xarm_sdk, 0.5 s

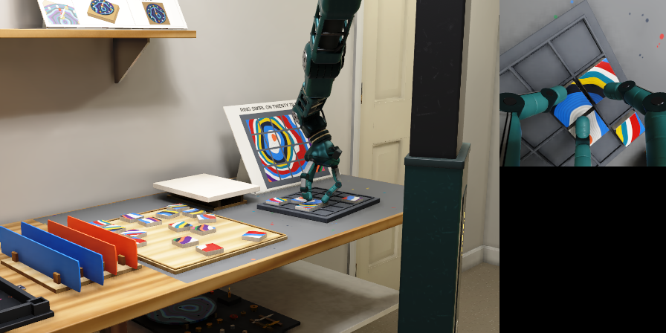R 241 -353 44, 10 32 -94, 98 14 15, 47, tips 0 -30 151, 32 18 152, -24 14 153. Base. Camera -233 1374 479, 35 -92 -19, -93 -36 0
arm.set_servo_cartesian([241.2, -353.1, 43.8, 170.9, -17.7, 100.8])
arm.set_gripper_position(268)
arm.move_thumb(0.0, -29.9, 151.1)
arm.move_index(31.8, 18.4, 152.1)
arm.move_middle(-24.3, 14.0, 152.5)
base.move(0.0, 0.0, 0.0)

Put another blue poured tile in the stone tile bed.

arm.set_servo_cartesian([241.9, -353.3, 45.2, 170.9, -17.7, 101.3])
arm.set_gripper_position(300)
arm.move_thumb(0.0, -30.8, 154.3)
arm.move_index(35.0, 20.5, 152.1)
arm.move_middle(-28.6, 16.2, 153.0)
